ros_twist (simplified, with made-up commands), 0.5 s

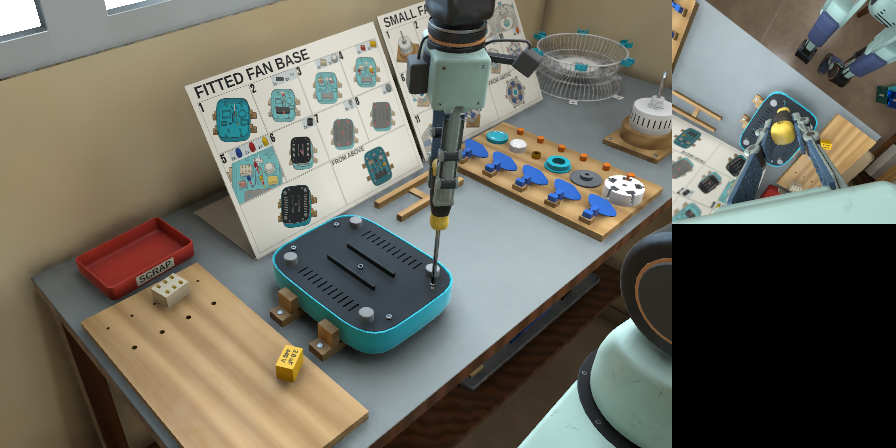R 374 -126 1022, 0 0 -100, -74 68 0, 31. Base. Camera -25 461 1469, 57 -57 -59, -71 -70 -1

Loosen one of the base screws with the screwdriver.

twist: {linear: {x: -0.006, y: 0.002, z: 0.001}, angular: {x: -0.01, y: 0.01, z: 2.16}}
gripper: {position: 0.022}
cmd_vel: {linear: {x: 0.000, y: 0.000}, angular: {z: 0.000}}
